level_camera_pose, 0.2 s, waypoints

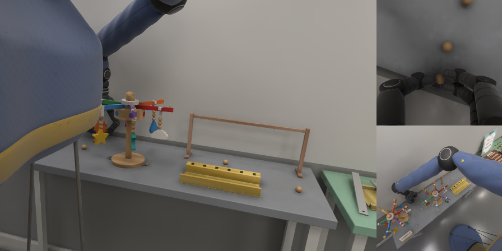R -351 381 1175, -1 100 7, -99 0 -12, 8, tips 0 -18 158, 15 13 159, -15 14 161. Base. Camera 404, 2 26 97, 100 -9 0
R412595544499600507401500488008t500500500i500500500m500500500 B500500500

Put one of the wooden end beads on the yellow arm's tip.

R416586541499600508401500488005t500502499i500499500m500497499
